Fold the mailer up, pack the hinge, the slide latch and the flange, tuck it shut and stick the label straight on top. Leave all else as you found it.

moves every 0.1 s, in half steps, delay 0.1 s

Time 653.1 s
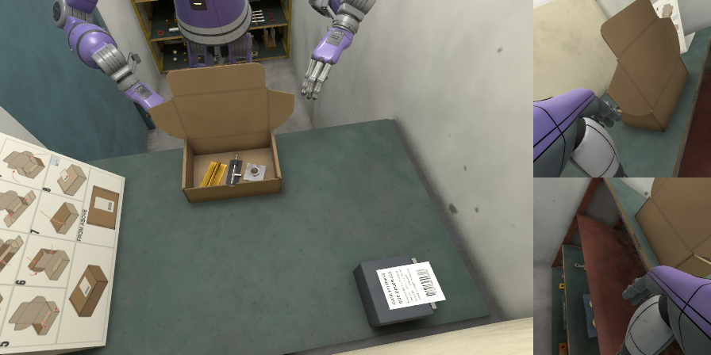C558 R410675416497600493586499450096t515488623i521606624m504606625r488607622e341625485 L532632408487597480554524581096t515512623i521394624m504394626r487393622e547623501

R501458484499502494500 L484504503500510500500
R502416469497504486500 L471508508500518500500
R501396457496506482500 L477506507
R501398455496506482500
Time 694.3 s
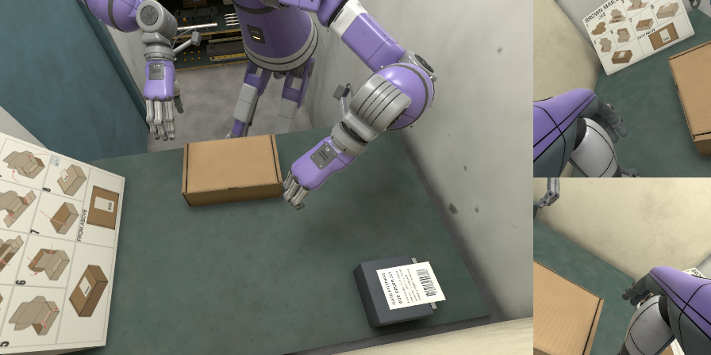C558 R442630373500597476499476403096t516489623i521604625m504604625r487605621e379574450 L518630324500600500587500549044t516483624i521424625m504424626r488423621e580614387

hold
hold
hold
hold
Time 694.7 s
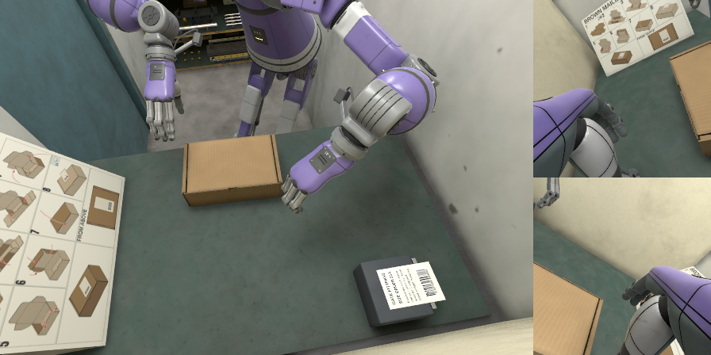C558 R442630373499597476498476403096t516489623i521604625m504604625r487605621e380574450 L518630324500600500588500548044t516483624i521424625m504424626r488423621e581614385

hold
hold
hold
hold
L518496490504478497500t499497500i500503500m500504499r500504500
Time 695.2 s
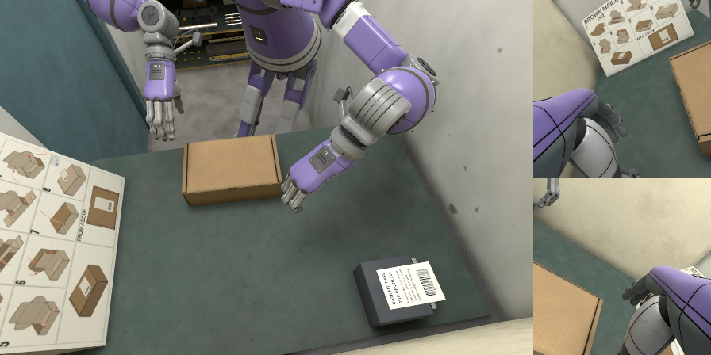C558 R442630373499597476498476403096t516489623i521604625m504604625r487605621e380574450 L518630324500600500588500548044t516483624i521424625m504424626r488423621e581614385

L538492478509454494500t500497500i500501500m500502499
L548490474511442494500t500490499i499505500m500503499
L548492474511442496500t500501500i500499500m500499500
L548494474511442496500t500494499i500504500m500502500
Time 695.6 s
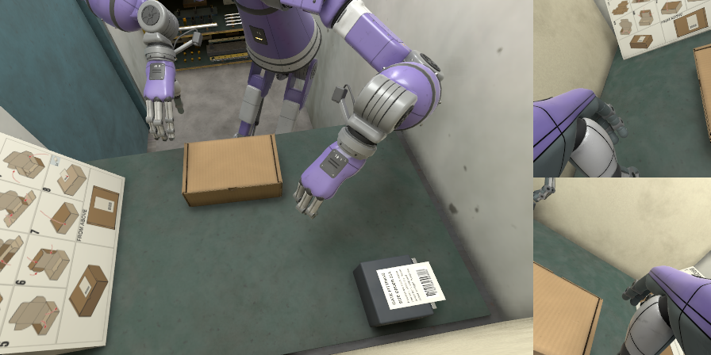C558 R442630373499597476498476403096t516489623i521604625m504604625r487605621e380574450 L525628320502600507569494572035t515477624i521427625m504427625r488427621e583610386

L548496474512444498500t500502501i500500501m500501501
L550498474512442498500t500495500i500503500m500501500
L550498474512442500500t500503501i500499500
L548500474513444502500
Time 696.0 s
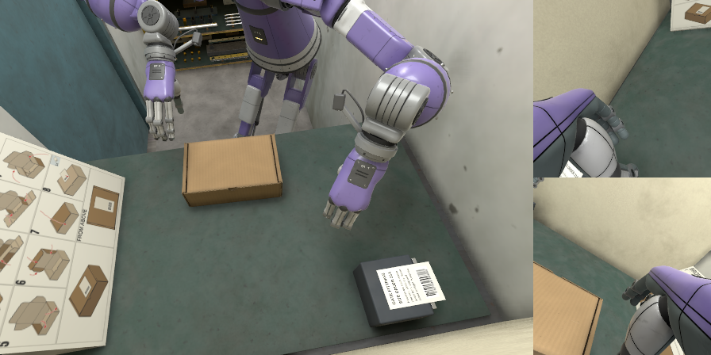C558 R442630373499597476498476403096t516489623i521604625m504604625r487605621e380574450 L535628314499599516534486593032t515476624i521429625m504427625r488427621e582608385

L550500474511444502500
L552502473511442502500t500501500
L550504474511444504500
L550506475511444506500
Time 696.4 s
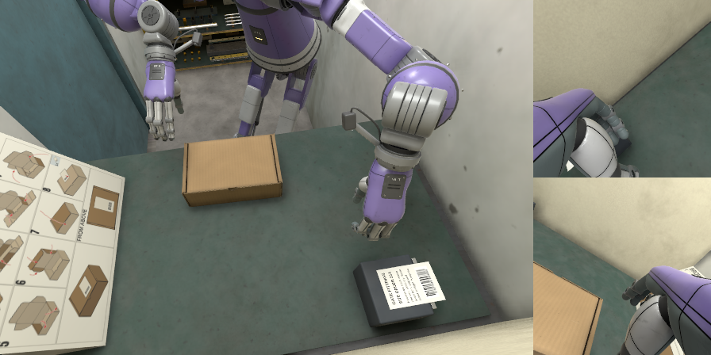C558 R442630373499597476498476403096t516489623i521604625m504604625r487605621e380574450 L545628309489597522495477597036t515479625i521428625m504427625r488427621e580607382

L550508475509444506500
L552510475510442508500
L551512477508444509500
L552512477508442509500
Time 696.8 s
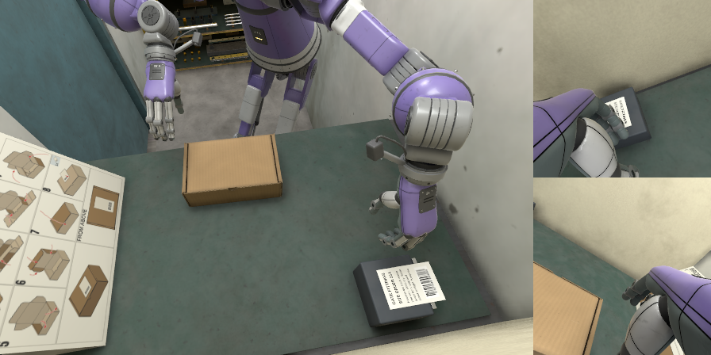C558 R442630373499597476498476403096t516489623i521604625m504604625r487605621e380574450 L555629304474594522459469586036t515478624i521428625m504427625r488427621e577607380

L552512477506444509500
L551514477504444511500
L551518477502444512500m500500501
L552520477502442512500
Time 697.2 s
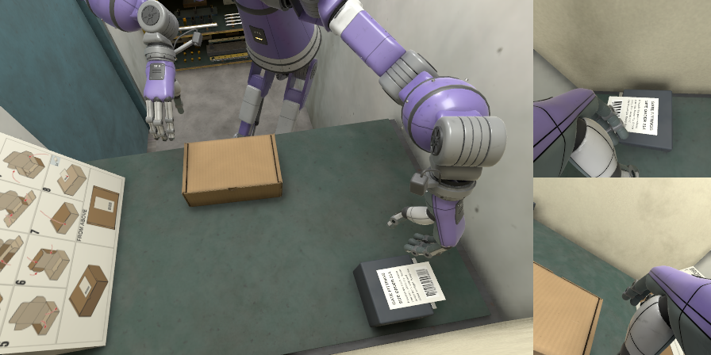C558 R442630373499597476498476403096t516489623i521604625m504604625r487605621e380574450 L565632299460591513431461561036t515478624i521428625m504427625r488427621e575606378

L551520479500442510500
L549522480500442510500
L549522480498444511500
L549524480496444511500
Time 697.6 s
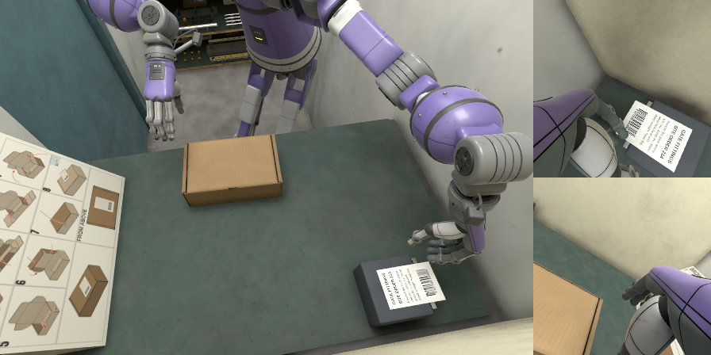C558 R442630373499597476498476403096t516489623i521604625m504604625r487605621e380574450 L575636294450587495416454529036t515478624i521428625m504427626r488427621e572605375

L549526480494444511500
L549528480494442511500
L545528481494446509500
L530518488497464505500
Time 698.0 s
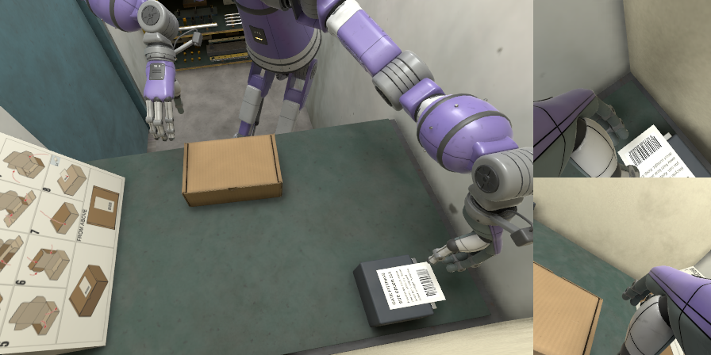C558 R442630373499597476498476403096t516489623i521604625m504604625r487605621e380574450 L585641288450582472416446496036t515478624i521428625m504427626r488427621e569602373

hold
hold
hold
L492518491
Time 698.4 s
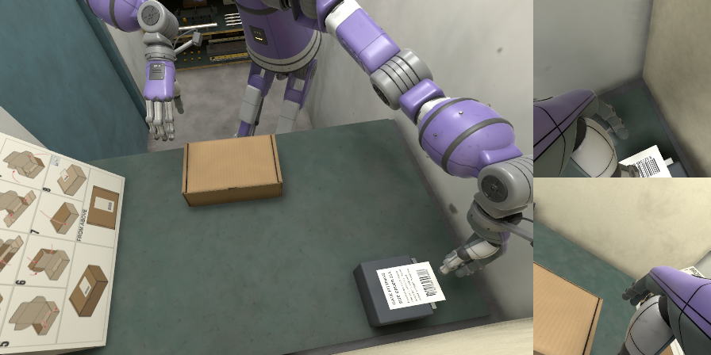C558 R442630373499597476498476403096t516489623i521604625m504604625r487605621e380574450 L588643287452581465417445488036t515478624i521428625m504427626r488427621e568602373

L483536485
L474544483500498500500
L471538486
L463528489
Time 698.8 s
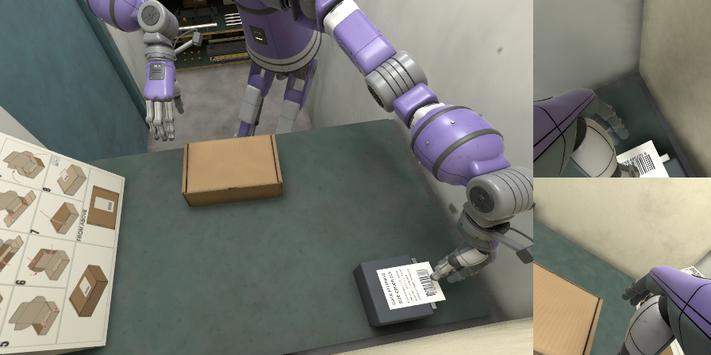C558 R442630373499597476498476403096t516489623i521604625m504604625r487605621e380574450 L584650285452581465417445487036t515478624i521428625m504427626r488427621e563603371

L460516492t500497500i500503500m500504500r500502500
L473506495t500495500i500505500m500506500r500505500
L491498498m500506500
L504494501t500495500i500505500m500506500r500505500
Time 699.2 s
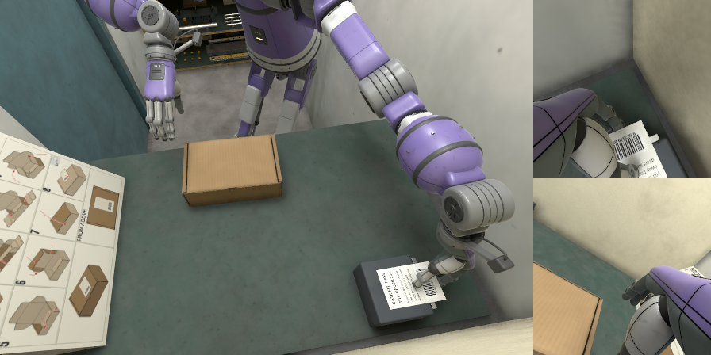C558 R442630373499597476498476403096t516489623i521604625m504604625r487605621e380574450 L578653283452581465417446487029t515475624i521431625m504432626r488430621e562605370

L506494501t500496500i500505500m500506500r500504500
L506494501t500496500i500505500m500506500r500504500
L504494501t500496500i500505500m500506500r500504500
L504494501t499496500i500505500m500506500r500504500
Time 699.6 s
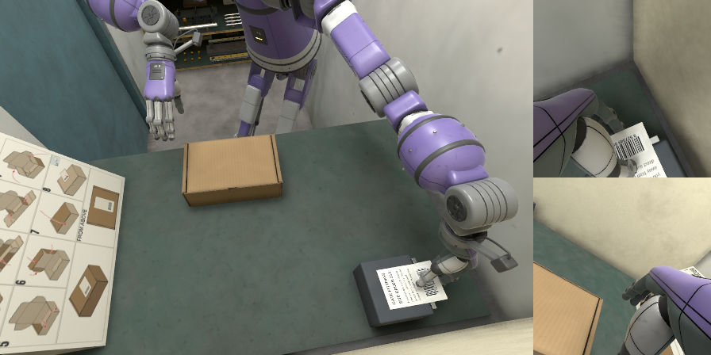C558 R442630373499597476498476403096t516489623i521604625m504604625r487605621e380574450 L579651283452581465417445487017t516470624i521437625m504439626r488435621e562605370

L504494501t499495500i500505500m500506499r500504500
L504494501t500495500i500505500m500506499r500504500
L504496501t500495500i500505500m500501499r500504500
L504496499t500495500i500505500r500505500
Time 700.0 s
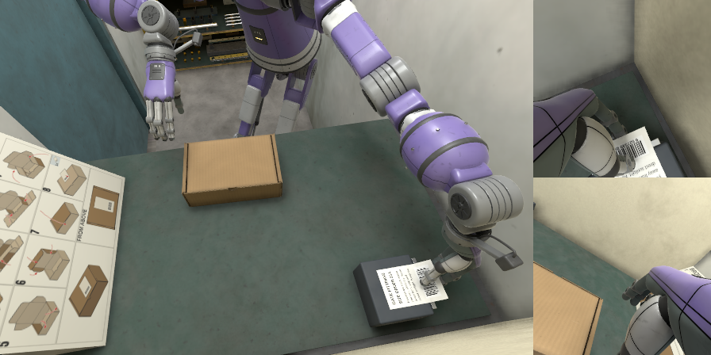C558 R442630373499597476498476403096t516489623i521604625m504604625r487605621e380574450 L580650284452581465417446487006t515465625i521443626m504445626r488440621e563604371

L504494499t500495500i500506500r500505500
Lt500495500r500505500
L502498502t500497499i500502499r500506500
Lt501491496i499505497m500502499r500506500
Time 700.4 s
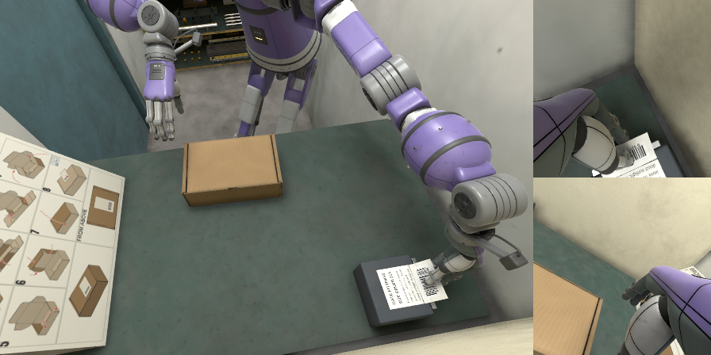C558 R442630373499597476498476403096t516489623i521604625m504604625r487605621e380574450 L580649283452581465417445487001t515461625i521447626m504444625r488446622e563603370

Lt502485494i499509496m500504499
Lt502484493i499511495m500505498
hold
R496500499 L502498500t501485494
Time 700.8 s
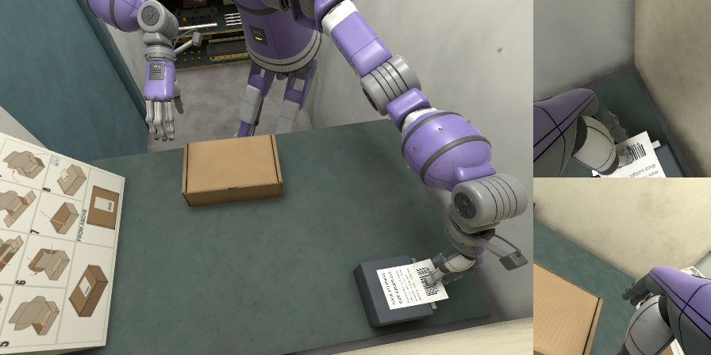C558 R442630373499597476498476403096t516489623i521604625m504604625r487605621e380574450 L580649283452581465417445487000t515459624i521447625m504447624r488451622e563603370

R473500497500494500500 L502486500
R448500494500488500500 L502472500i499510496
R431498494500484500500 L502462502
R429498492500482500500 L500460500m501503499
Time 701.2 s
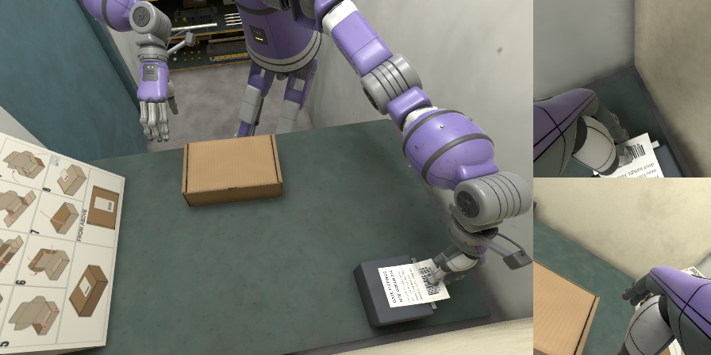C558 R435630373501597476504476403096t516489623i521604625m504604625r487605621e376575458 L580646283452581465417445487000t515458623i521448625m504447624r488451622e563601370

R431500492500484500500e480494551 L500454500t502486495
R437500490500486500500e486492540 L500446500
R458500494500490500500e493494524 L500438500
Re496498509 L500440500i499509497m500505498
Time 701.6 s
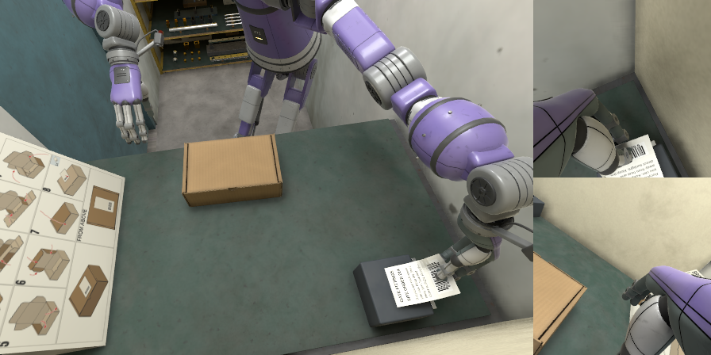C558 R421630371503597476514476404096t516489623i521604625m504604625r487605621e373574467 L580636283452581465417445487000t515458624i521448625m505446624r488451622e562595369

R498500500 L500440500
L498444500498502498500
L483464508495508497500
L469490517493514495500
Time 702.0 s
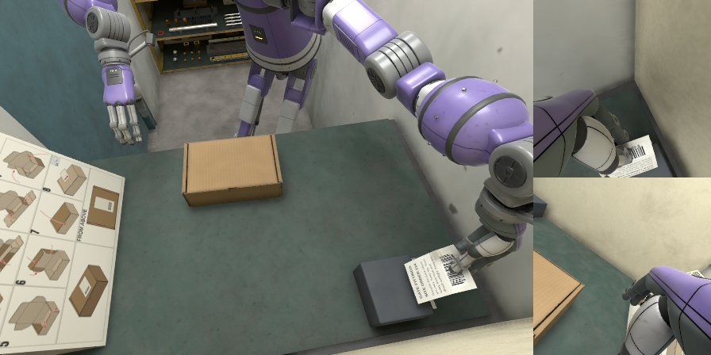C558 R421630371504597476515476404096t516489623i521604625m504604625r487605621e373574467 L580624284452581465417446488000t515459624i521449625m504447624r488451622e563592369

L460504524491520494500e551574530
L459504527491522494500
L453504530489526496500
L430502539485534497500
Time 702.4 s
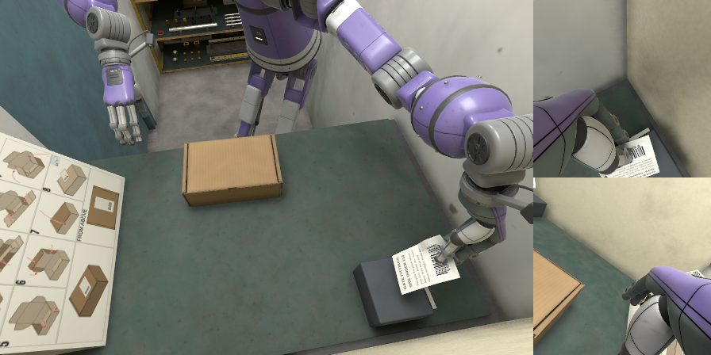C558 R421630371503597476515476404096t516489623i521604625m504604625r487605621e373574467 L572624288452581466414450503000t515459624i521449625m504447624r488451622e572605376

L408504551483544495500
L397502558483550495500
L407502554487548497500
L440502535494532499500
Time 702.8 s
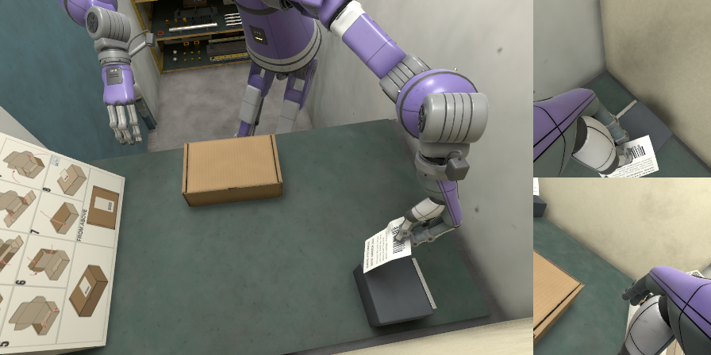C558 R421630371503597476515476404096t516489623i521604625m504604625r487605621e373574467 L554624299446579471417455534000t515459624i521449625m504447624r488451622e580613384

hold
L496500501
hold
Lt502486495m500505497
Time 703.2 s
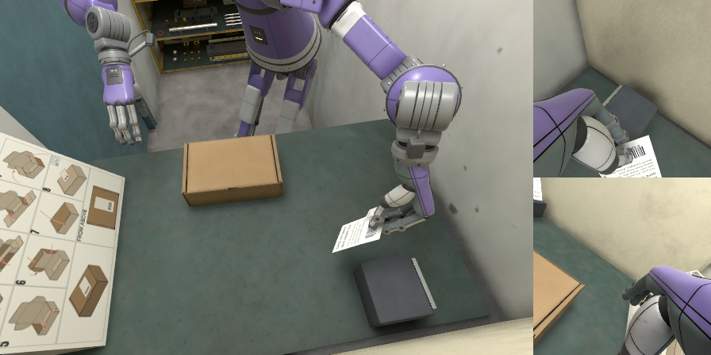C558 R421630371503597476515476404096t516489623i521604625m504604625r487605621e373574467 L549624302443578475421456542000t515459624i521449625m504447624r488451622e580614385

hold
L474500511498512500500
L435500532494532501500
L405498546492546502500
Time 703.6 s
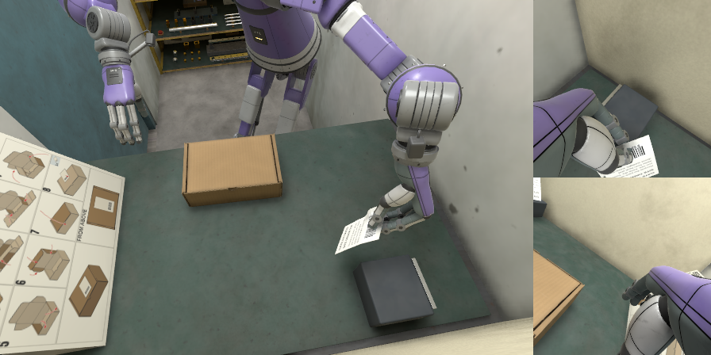C558 R421630371503597476515476404096t516489623i521604625m504604625r487605621e373574467 L546624304442578478423456547000t515459624i521449625m504447624r488451622e580616386

L394498552494550501500
L392496551498552500500
L393496546502554500500
L391496545504556499500e468498472
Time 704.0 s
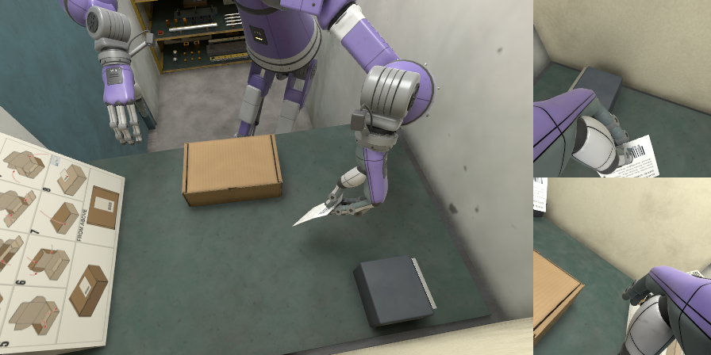C558 R421630371503597476515476404096t516489623i521604625m504604625r487605621e373574467 L525623315437578497445458572000t515459624i521449625m504447624r488451622e577619384

L388496543505556497500e469484468
L390496541507554494500e457480460
L387496537509556492500e443476452
L383498536510558488500e428472447
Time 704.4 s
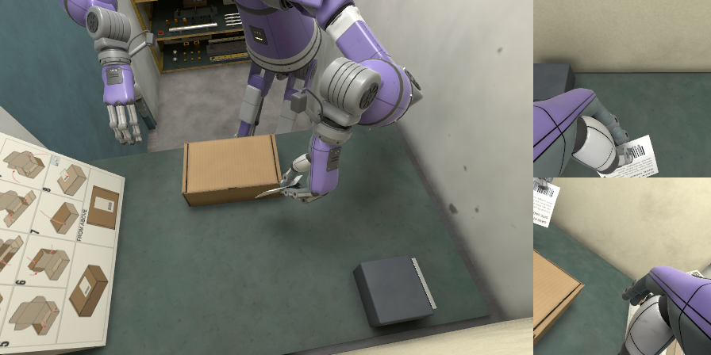C558 R421630371503597476515476404096t516489623i521604625m504604625r487605621e373574467 L502623325444579524475456586000t515459624i521449625m504447624r488451622e567616376

L386498533509556484500e424460448
L386500531509556482500e416450450
L390500529508556478500e409442453
L417500521505542483500e426452468
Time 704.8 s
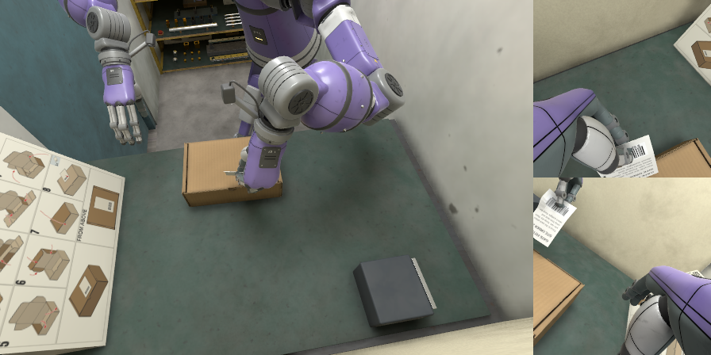C558 R421630371503597476515476404096t516489623i521604625m504604625r487605621e373574467 L480623333468582547504451587000t515459624i521449625m504447624r488451622e550606366

L461500510
hold
hold
hold
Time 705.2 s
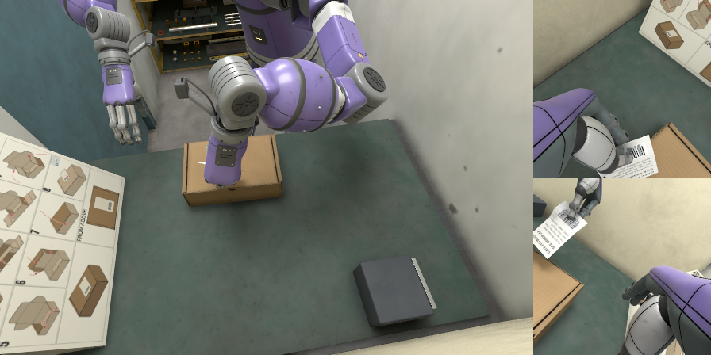C558 R421630371503597476515476404096t516489623i521604625m504604625r487605621e373574467 L473623335480583552513450586000t515459624i521449625m504447624r488451622e546603365

hold
hold
B498496503
B495490509
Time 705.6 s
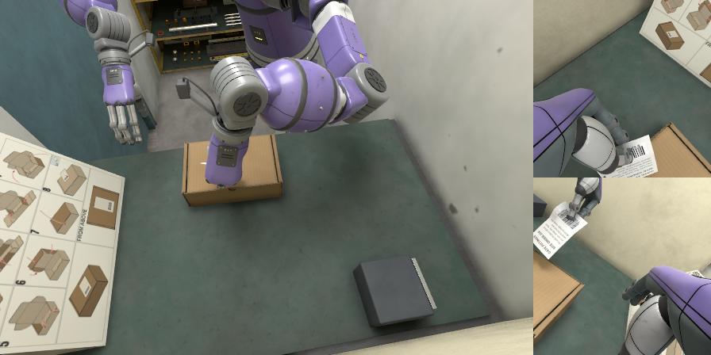C558 R421630371503597476515476404096t516489623i521604625m504604625r487605621e373574467 L473623335479583552513450586000t515459624i521449625m504447624r488451622e546603365

L498498502500500498500 B492482515
B490476521
B488470525
B486466529
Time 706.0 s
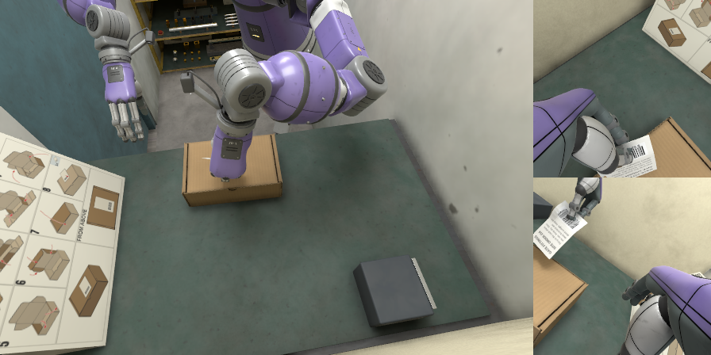C558 R421630374504597476520476405096t516489623i521604625m504604625r487605621e368574468 L475623341478583551509450586000t515459624i521449625m504447624r488451622e545603376

B485465530
B484464531
Lt503487495i499508497m500505497 B485464530
B486466529
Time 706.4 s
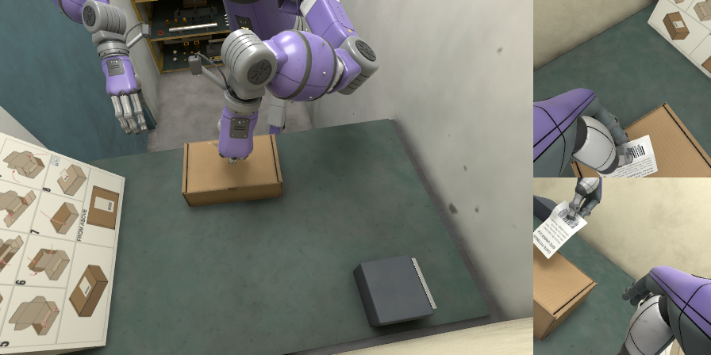C558 R420630381506597477528476407096t516489623i521604625m504604625r487605621e359574470 L477623352473583549501450587000t515459624i521449625m504447624r488451622e544603393

B487470526
B489474522
B492481516
B495488511
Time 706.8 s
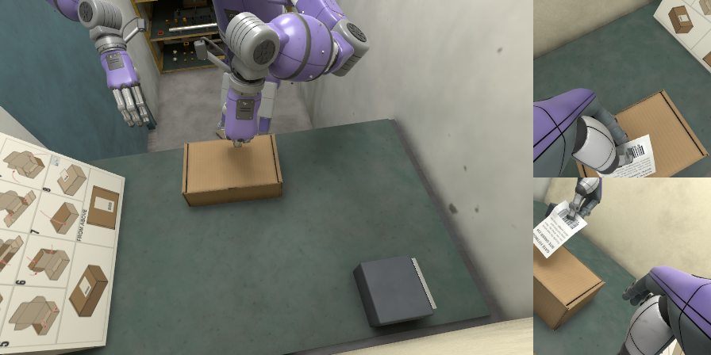C558 R419630386508597477534476409096t516489623i521604625m504604625r487605621e353574470 L477623362470583546495450587000t515459624i521448626m504448623r488451622e542603406

hold
hold
hold
L502512502500496502500
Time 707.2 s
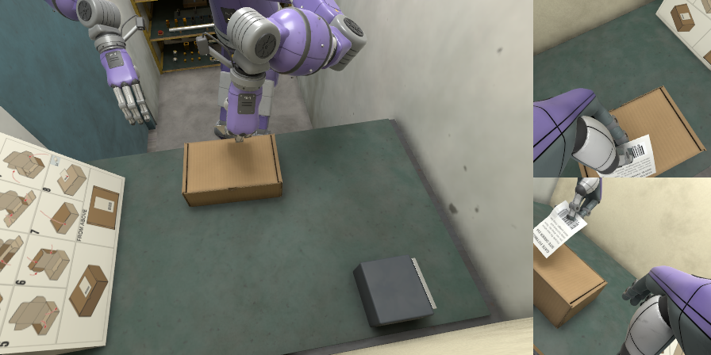C558 R419630386508597477535476410096t516489623i521604625m504604625r487605621e352574470 L478623363469583546494450586000t515459624i521448626m504448623r488451622e542603407

L503522504499492504500
L505528505499488506500
L505526503499488506500
L503518504
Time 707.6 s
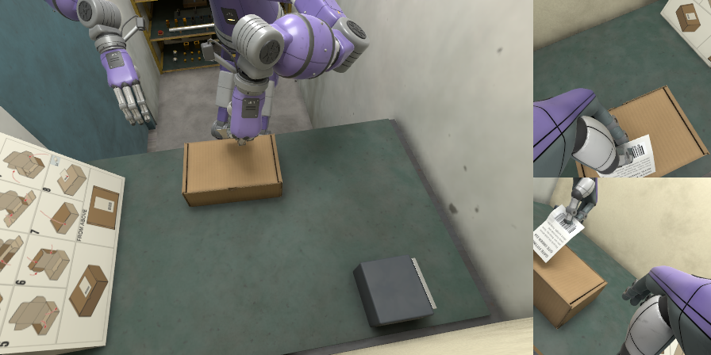C558 R419630386509597477535476410096t516489623i521604625m504604625r487605621e352574470 L478627363464582544490450586000t515459624i521448626m504448623r488451622e546607409

hold
hold
L500500500
L502504498t502483493i499511495m501506497
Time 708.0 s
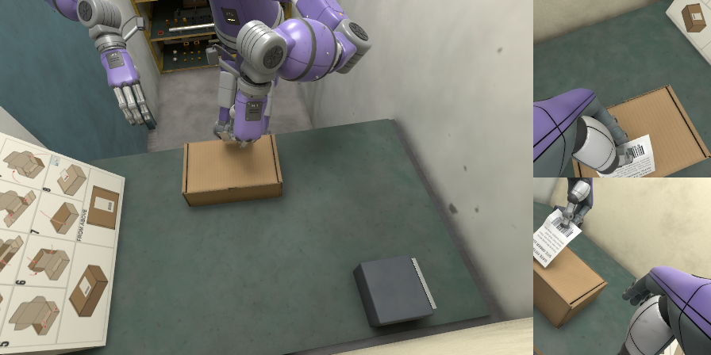C558 R419630386508597477535476410096t516489623i521604625m504604625r487605621e352574470 L479629364463582543489450586000t515459624i521448626m504448623r488451622e546607410

L502516491t504470484i499519490m501510494
L503530485t506462477i498524487m501512493
L504536479m501512492
L503536475i498524486m501513492
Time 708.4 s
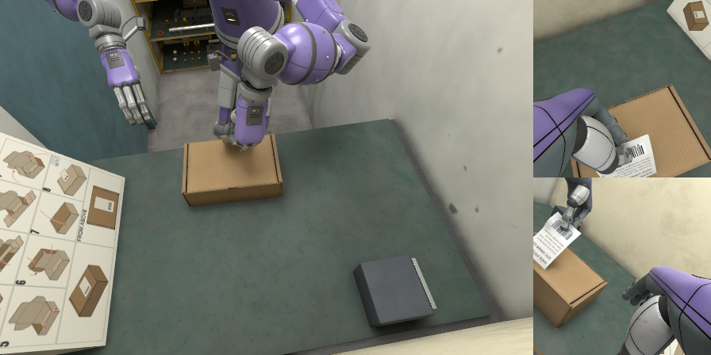C558 R419630386508597477535476410096t516489623i521604625m504604625r487605621e352574470 L479633362463582543489450586000t515457623i521449625m503448623r488451622e546609410

L504536471i498524487m502512493
L504534471500498500500t504471485i498518491m501509495
L503534473t501490496i499506498m498504498
L503536475t500501500i500499500m496500500r500499500
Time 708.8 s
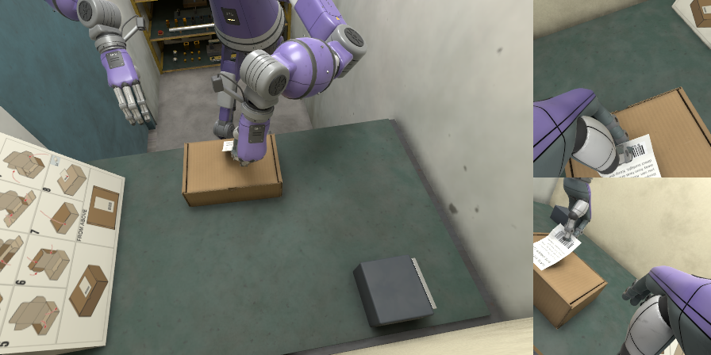C558 R419630386508597477535476410096t516489623i521604625m504604625r487605621e352574470 L480640356462582543489450586000t515457623i521448625m505448623r488451622e543611410

L503538475t500501500i501499500m499499500r500498500
L504534479496500501500t500501500i500498500m499498500r500497500
L500520492485500497500t500502500i500498500m499497500r500497500
L497506505474500495500t500506500i500493500m499494500r500493500
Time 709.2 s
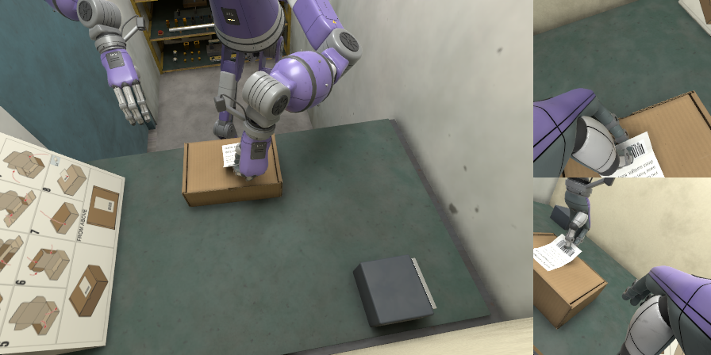C558 R419630386508597477535476410096t516489623i521604625m504604625r487605621e352574470 L480647351462583542489451586000t515460624i521446626m503446623r488449621e543613410

L497498513466500493500t500514500i500484499m500488501r500489500
L497498515466502493500t500515501i500480499m500487502r499484501
L497500515466502493500t500510501i500482499r500488500
L498500513468500492500t500504500i500488499m502496501r500492500
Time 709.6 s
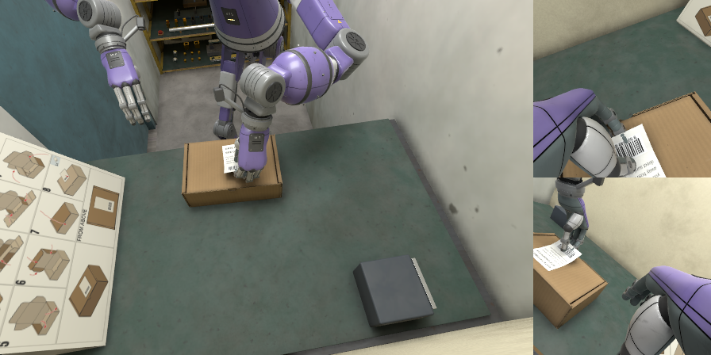C558 R419630387509597477535476410096t516489623i521604625m504604625r487605621e352574470 L480647353467592522488473595026t515474624i521431624m502434625r487435622e550615414

L498502513466500493500e528502519
L498500511466500493500i500497500m502499500
L498502511468500492500i500503501
L498502511468500492500i500507502
